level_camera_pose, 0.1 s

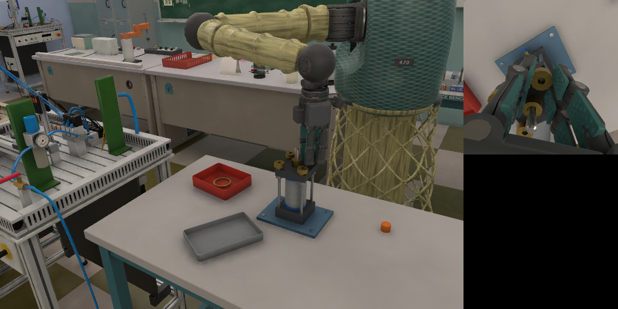R 182 428 885, 0 100 0, 17 0 -99, 23. Base. Camera 607, -2 43 90, 100 5 0
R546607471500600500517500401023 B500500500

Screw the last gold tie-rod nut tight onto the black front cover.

R546607471501600500477500403010
